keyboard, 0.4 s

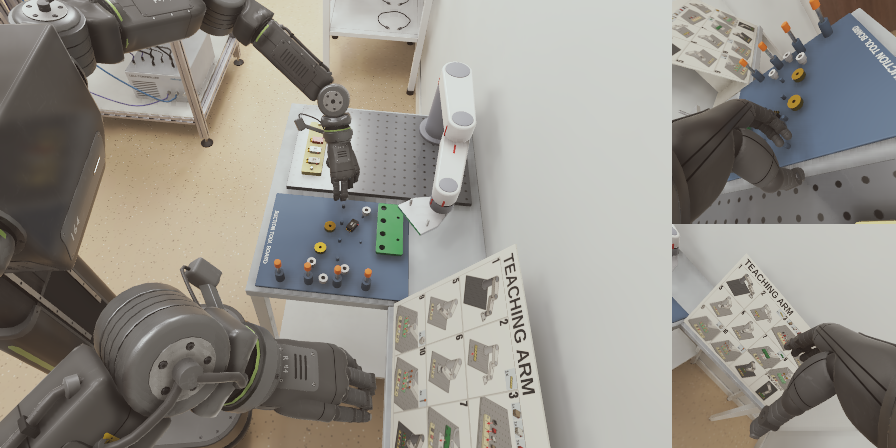R -12 452 112, 0 100 0, 100 0 7, 81, tips 13 -10 103, 18 89 104, 3 90 105, -11 90 102, -24 88 86. L 19 763 630, -2 100 1, -25 -1 97, 34, tips 12 -16 104, 19 -63 105, 5 -63 105, -8 -34 55, -18 -33 50. Base. Camera 807, 2 82 57, 100 -2 0

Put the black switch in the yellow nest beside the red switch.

R> s1 L> d23 f3 s56 q9 x1
